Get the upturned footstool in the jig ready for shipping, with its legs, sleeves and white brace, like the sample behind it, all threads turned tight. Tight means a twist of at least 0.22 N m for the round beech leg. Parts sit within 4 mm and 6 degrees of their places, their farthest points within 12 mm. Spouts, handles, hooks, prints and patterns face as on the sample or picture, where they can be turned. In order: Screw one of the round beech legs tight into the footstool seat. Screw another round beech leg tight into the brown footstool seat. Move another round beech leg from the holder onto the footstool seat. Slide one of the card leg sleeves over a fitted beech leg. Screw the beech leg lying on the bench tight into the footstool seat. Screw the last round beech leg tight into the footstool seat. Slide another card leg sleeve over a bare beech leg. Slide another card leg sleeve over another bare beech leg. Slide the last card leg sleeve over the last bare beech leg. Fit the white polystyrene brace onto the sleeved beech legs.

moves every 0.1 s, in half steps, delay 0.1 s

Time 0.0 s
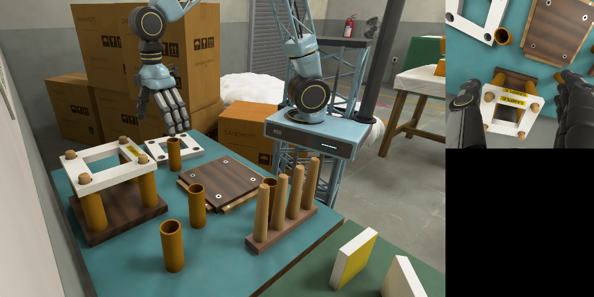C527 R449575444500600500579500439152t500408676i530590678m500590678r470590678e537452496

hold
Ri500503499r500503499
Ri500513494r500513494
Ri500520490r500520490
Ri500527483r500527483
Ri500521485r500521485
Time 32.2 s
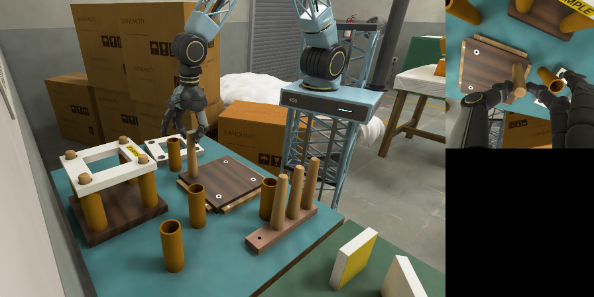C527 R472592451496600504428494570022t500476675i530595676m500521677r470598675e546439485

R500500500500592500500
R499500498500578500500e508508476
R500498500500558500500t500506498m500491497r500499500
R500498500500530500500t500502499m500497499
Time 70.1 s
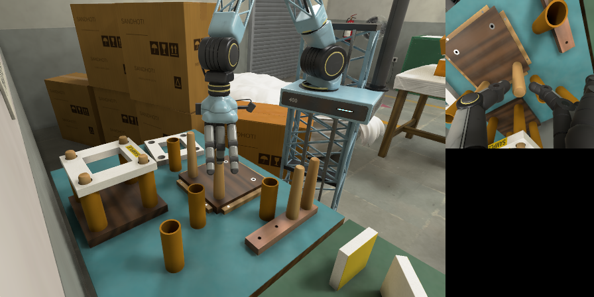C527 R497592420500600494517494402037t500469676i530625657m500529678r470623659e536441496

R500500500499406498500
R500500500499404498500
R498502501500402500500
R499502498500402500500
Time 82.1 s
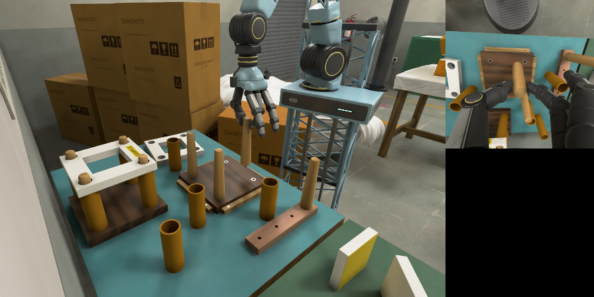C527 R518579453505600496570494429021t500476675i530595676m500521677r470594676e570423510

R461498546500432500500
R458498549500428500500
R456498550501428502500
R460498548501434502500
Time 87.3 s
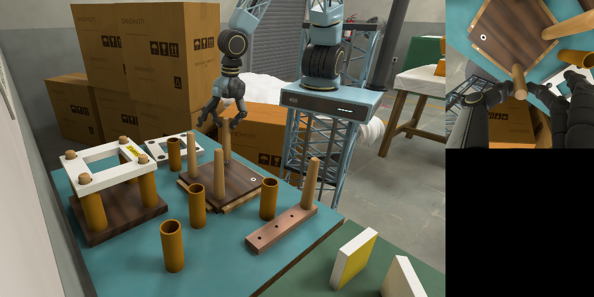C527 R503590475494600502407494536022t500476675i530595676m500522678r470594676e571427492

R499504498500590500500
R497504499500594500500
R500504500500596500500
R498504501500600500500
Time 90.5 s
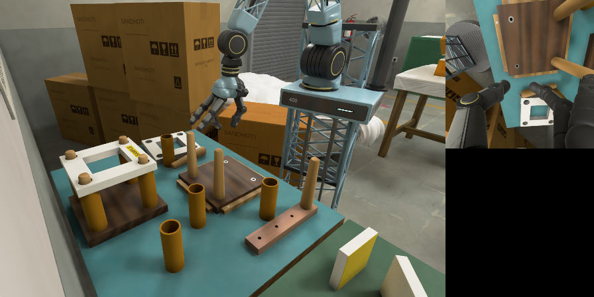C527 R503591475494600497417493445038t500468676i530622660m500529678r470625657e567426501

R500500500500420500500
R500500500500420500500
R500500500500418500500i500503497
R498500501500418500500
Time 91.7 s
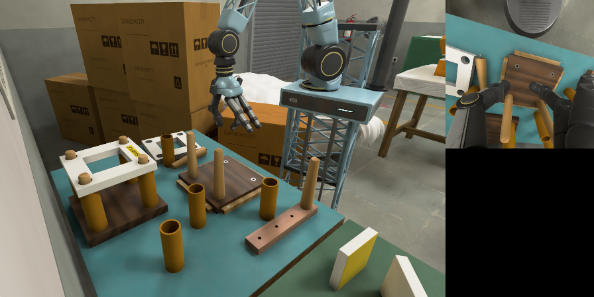C527 R503591475505600497584494445034t500470676i530622660m500528678r470625657e556427514

R500500500500478500500t500510500i500503497m500490500
R500500500500494500500t500502499i500501499m500496499r500498501
Rt500500501i500501499m500501500r500499500
Rt500502500m500499500r500501499
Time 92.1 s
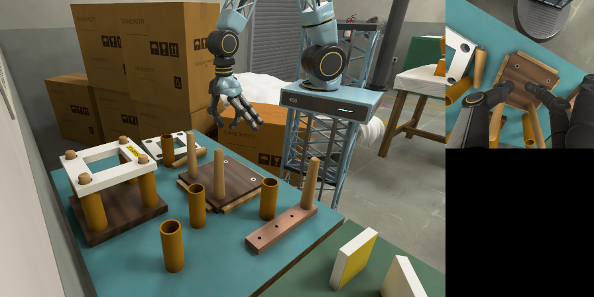C527 R503591475505600497589494455020t500477675i530622659m500520677r470623658e555428515

Rt500501500m500499500r500501499
Rt500504498i500500499m500493498r500498502
Rt500502500i500502498m500499500r500500501
Rt500500501
R500500500500502500500t500503500i500503497m500497500r500499501
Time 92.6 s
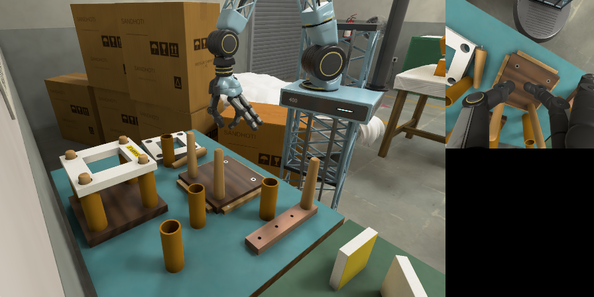C527 R503591475505600497589494454015t500479675i530620661m500517677r470623658e555428515

R500500500500516500500t500501500i500504496m500500501r500500499
R500500500500536500500t500502500m500498500r500500499
R502500499500560500500t500500501m500502501r500502499
R502500499500582500500i500503497m500501501
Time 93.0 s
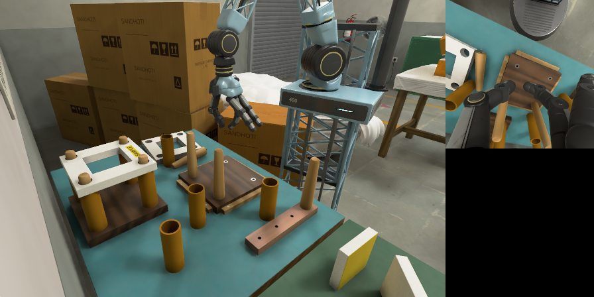C527 R503591475505600496582494443014t500480675i530620661m500517677r470623658e556427514

R500500500500592500500
R500500500500592500500i500503497
R500500500500592500500i500503497m500499500
R501500502500588500500i500503497
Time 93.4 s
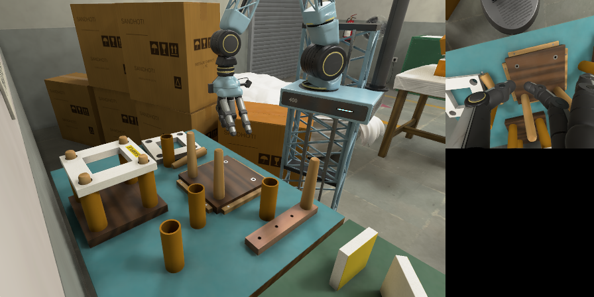C527 R503591475501600494522494403015t500480676i530618663m500518678r470625657e560426510

R501500502500584500500i500503497
R500500500500584500500i500504496
R502500499500582500500
R502500499500580500500i500506495
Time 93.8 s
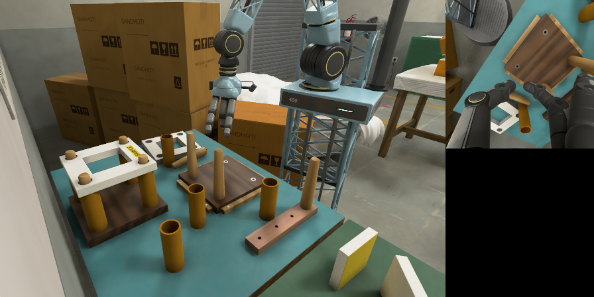C527 R503591475498600494466494406014t500480676i530615665m500518678r470625657e563426507

R500500500500580500500
R500500500500582500500
R502500499500582500500i500505496
R502500499500580500500i500505496
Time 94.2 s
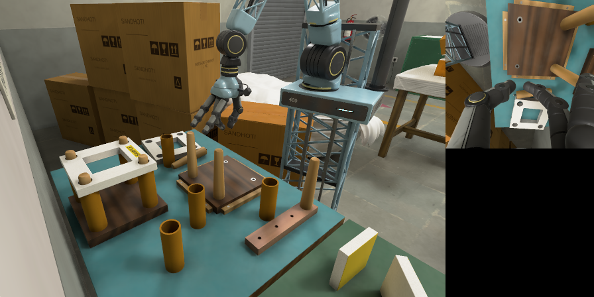C527 R503591475495600496418494443014t500480676i530618663m500518678r470625657e566426502

R500500500500580500500i500505496
R499500498500582500500i500504496
R499500498500584500500i500503497e516506462
R502500499500584500500
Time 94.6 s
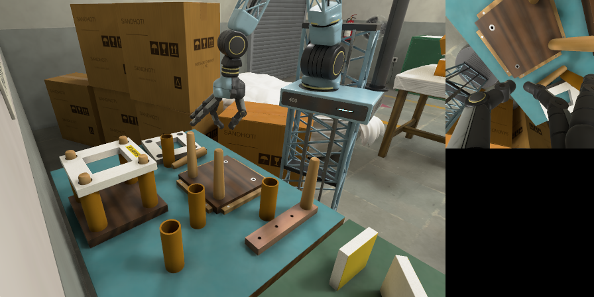C527 R503591475494600499400494501014t500480676i530623659m500518678r470625657e569426497

R501500497502586499500
R500500500502588499500
R497500499500590500500
R500500500500594500500
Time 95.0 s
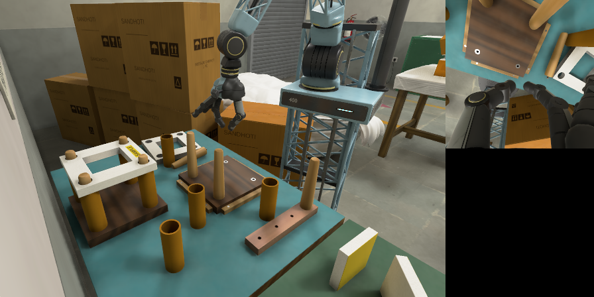C527 R503591475496600504427494568014t500480676i530625657m500518678r470625657e572428487

R500500500500596500500
R499502498500598500500
R497500499502602499500
R498500501502606499500
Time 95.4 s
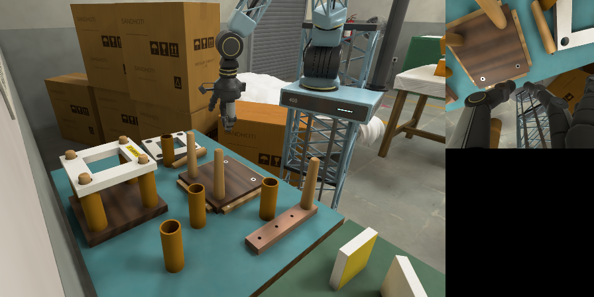C527 R503591475499600505482495598014t500480676i530625657m500517678r470625657e574430480

R500500500500604500500
R500502500500586500500
R500500500500562500500t500499500m500501500
R500500500t500496500m500505500
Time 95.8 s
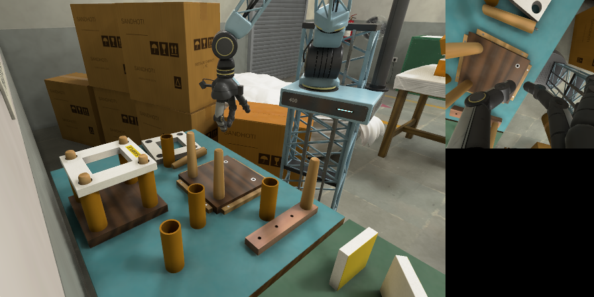C527 R503591475503600505554494584014t500480676i530625657m500517678r470625657e576434470

R500500500500502500500t500492500m500508500
R499500503500484500500t500490500m500510500
R498500501500468500500m500508500
R500500500500438500500
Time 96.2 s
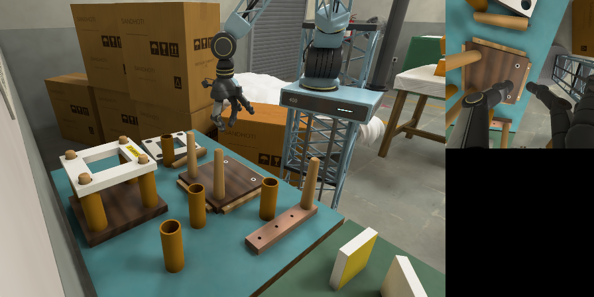C527 R503591475504600505561494579028t500473676i530625657m500525678r470625657e577435469

R503500501500408500500
R501500502500396500500
R501500502501396502500
R502498499501400502500
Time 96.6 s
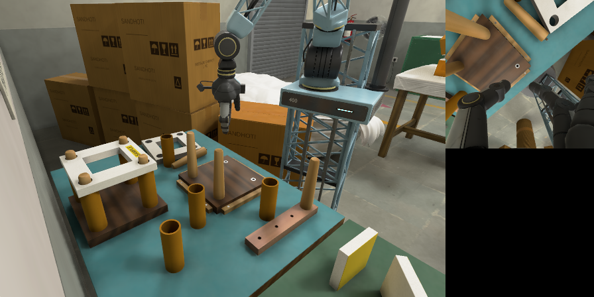C527 R503591475500600506504494600037t500469676i530625657m500529678r470625657e574432476

R502498499500402500500
R500500500500404500500
R500500500500406500500
R501500502500410500500
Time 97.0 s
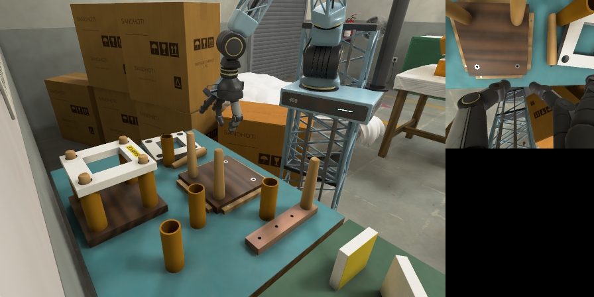C527 R503591475496600505435494576037t500469676i530625657m500529678r470625657e572429486

R501500502500414500500
R498500501500416500500
R500498500500416500500
R500498500500418500500
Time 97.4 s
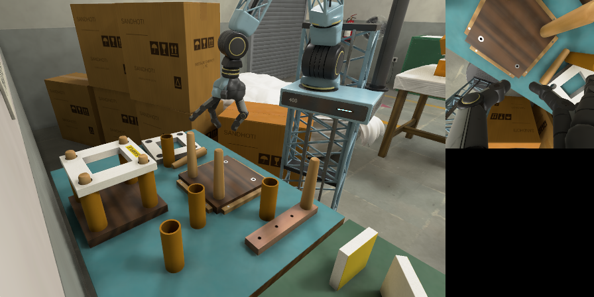C527 R503591475493600501401493511037t500469676i530625657m500529678r470625657e569426495

R501500502499420498500
R501500502499420498500
R499500503500420500500
R501500502500420500500
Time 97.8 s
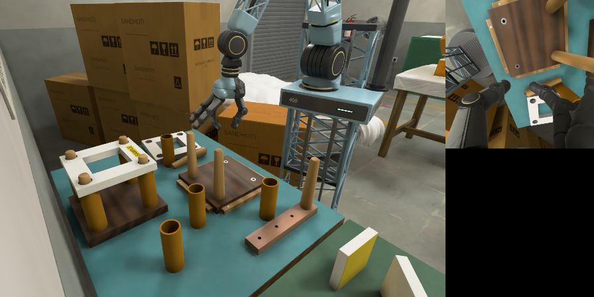C527 R503591475494600497409494459037t500469676i530625657m500529678r470625657e567426500

R500500500500420500500
R498500501500418500500
R500500500500418500500
R500500500500416500500
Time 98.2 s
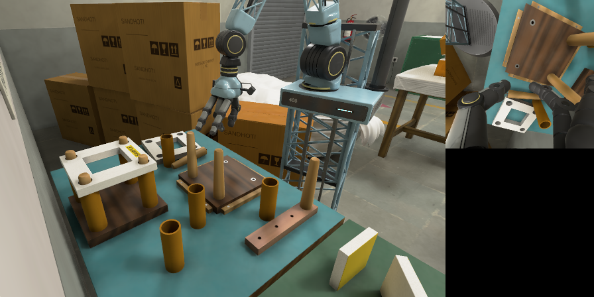C527 R503591475497600495457494410037t500469676i530625657m500529678r470625657e563426506

R498500501500414500500
R498500501499414498500
R500500500499412498500
R499500498500410500500
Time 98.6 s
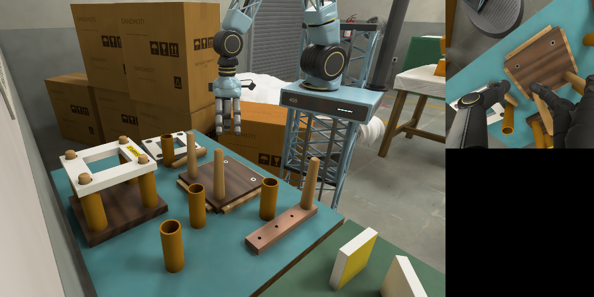C527 R503591475500600494512494401037t500469676i530625657m500529678r470625657e560426510

R500500500500408500500
R500500500500408500500
R498500501500416500500t500505500m500496500
R499500498500434500500t500506500m500493500
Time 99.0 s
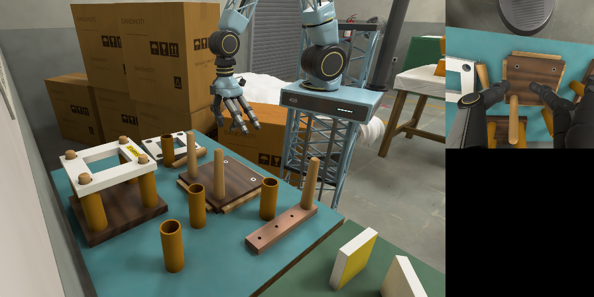C527 R503591475504600496572494431037t500469676i530625657m500529678r470625657e557427514

R499500498500458500500t500506500m500490500
R500500500500482500500t500506500m500494500
Rt500506500m500494500
Rt500505498i500499501m500495498r500499501
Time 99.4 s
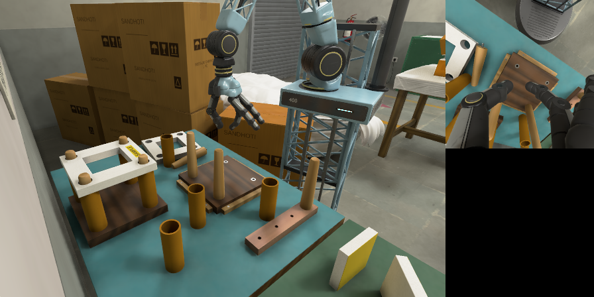C527 R503591475506600497592494460021t500476676i530625657m500520678r470625657e555428515

Rt500502500i500501500m500499500r500500499
R500500500500510500500t500502500m500499500r500500499
R500500500500528500500t500501500r500501499
R501500502500550500500
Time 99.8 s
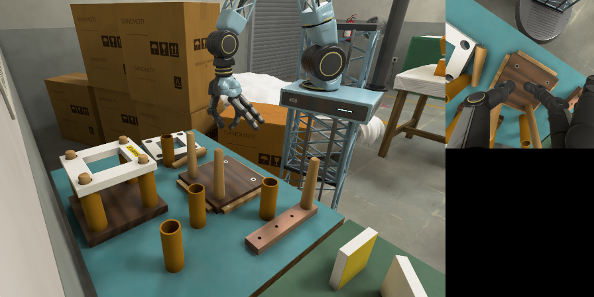C527 R503591475505600497590494457015t500479676i530626656m500518678r470624657e555428515

R503500501500574500500
R502500499500590500500
R500500500500594500500
R500500500500594500500
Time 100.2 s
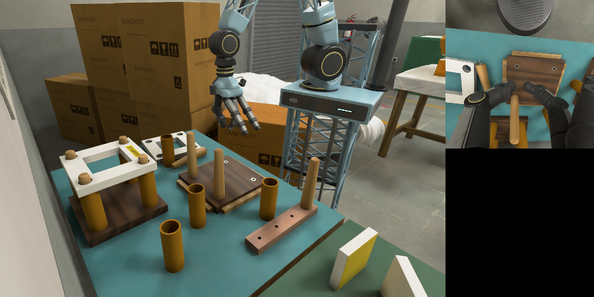C527 R503591475503600495558494418014t500480676i530624657m500517678r470625656e557427513

R500498500500590500500
R502498499500586500500
R500500500500584500500
R500500500500584500500
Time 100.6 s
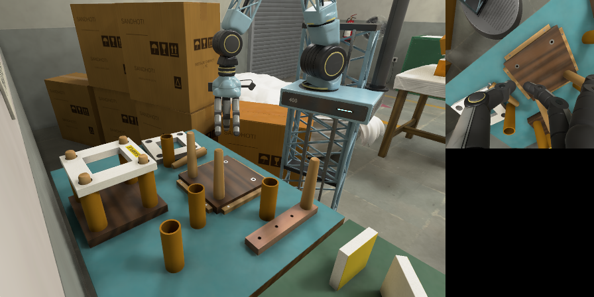C527 R503591475499600494493494400014t500480676i530624657m500517678r470625656e561426509

R500500500500582500500m500501500
R502500499500582500500
R502500499500582500500
R502500499500582500500
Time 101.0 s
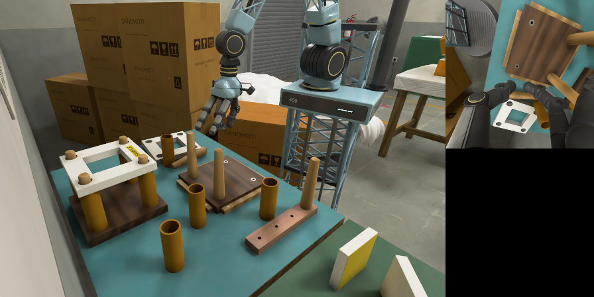C527 R503591475496600495435494424014t500480676i530624657m500518678r470625656e565426504

R500500500500582500500
R500500500500580500500
R500500500500580500500
R502500499500584500500
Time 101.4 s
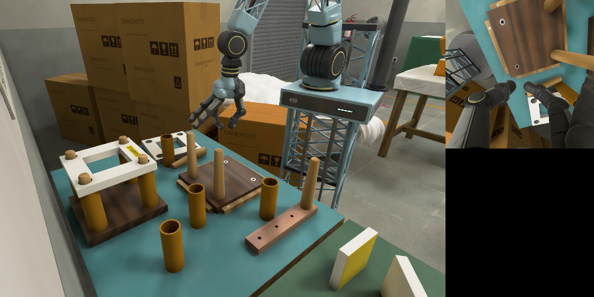C527 R503591475494600498403494476015t500480676i530624657m500518678r470625656e568426499

R502502499502586499500
R499502498502586499500
R497500499500586500500e514508459
R500500500500588500500
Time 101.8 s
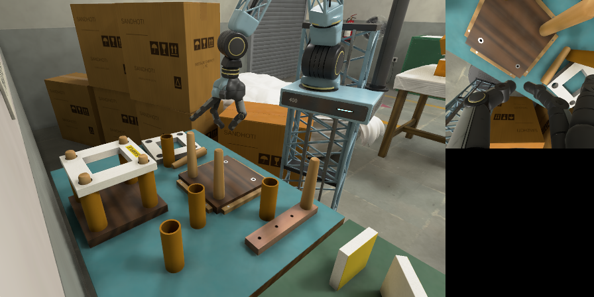C527 R503592475495600503411494546015t500480676i530624657m500518678r470625656e571428490

R499500498500590500500
R499500498500594500500
R500500500500596500500
R500500500500598500500
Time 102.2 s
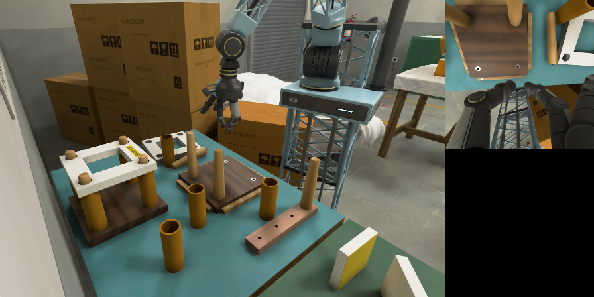C527 R503591475497600505453495588015t500480676i530624657m500518678r470625656e573429483

R500500500502600499500
R498500501502604499500
R500502500500598500500
R500502500500578500500
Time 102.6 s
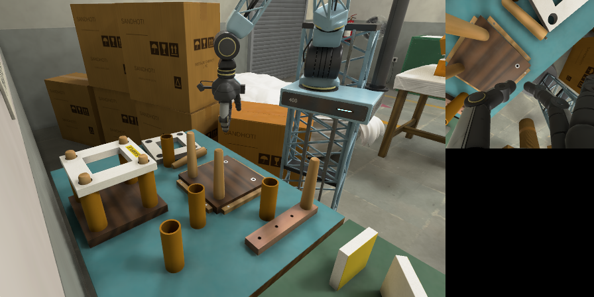C527 R503591475502600506528494596015t500480676i530624657m500518678r470625656e575433473

R498500501500550500500t500497500m500503500
Rt500493500m500506500
R500500500500494500500t500490500m500509500
R500500500500480500500t500491500m500509500
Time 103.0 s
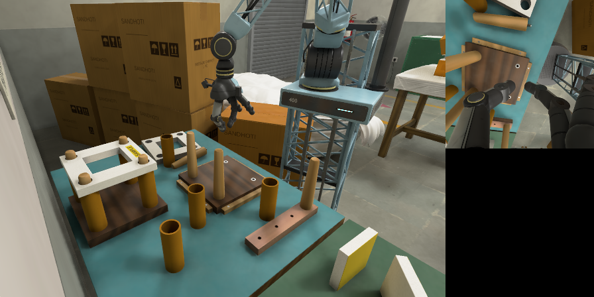C527 R503592475504600504563494577019t500478676i530624657m500521678r470625656e577435468

R500500500500462500500m500506500
R500500500500428500500
R501498502500404500500
R501498502500398500500t500499500
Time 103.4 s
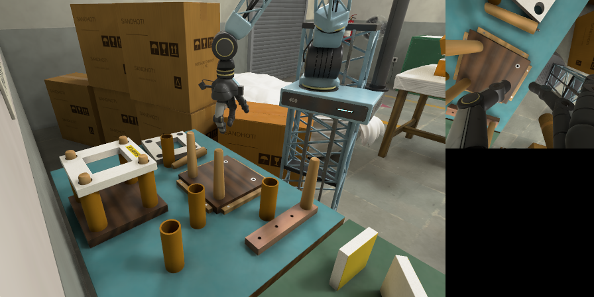C527 R503592475502600506527494596037t500469676i530624657m500529678r470625656e575432475

R503500501501398502500
R502500499501400502500
R500498500500402500500
R499500503500406500500
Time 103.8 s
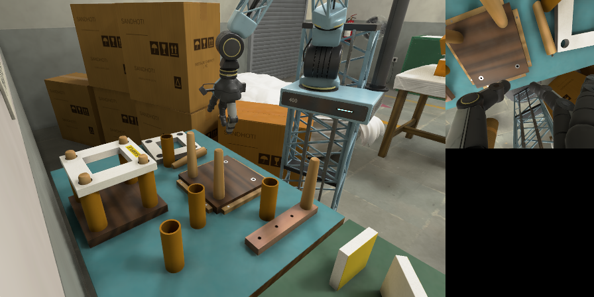C527 R503592475497600506461494592037t500469676i530624657m500529678r470625656e573430482

R501500502500410500500
R503500501500412500500
R500498500500412500500
R498500501500414500500
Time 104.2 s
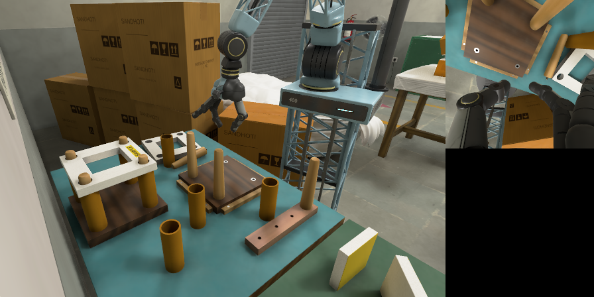C527 R503592475494600503411493545037t500469676i530624657m500529678r470625656e571427490

R498500501500416500500
R500500500500416500500
R501498502499418498500
R501500502499418498500
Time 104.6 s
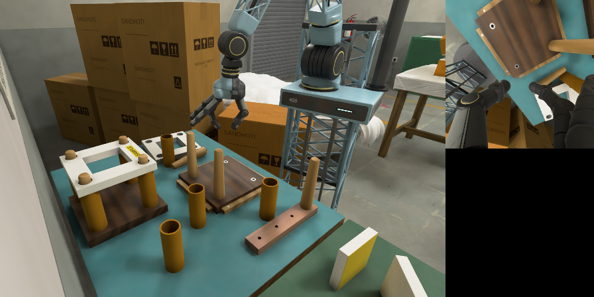C527 R503592475493600499402493482037t500469676i530624657m500529678r470625656e568426497

R499500503500418500500
R500500500500418500500
R500500500500418500500
R500500500500418500500
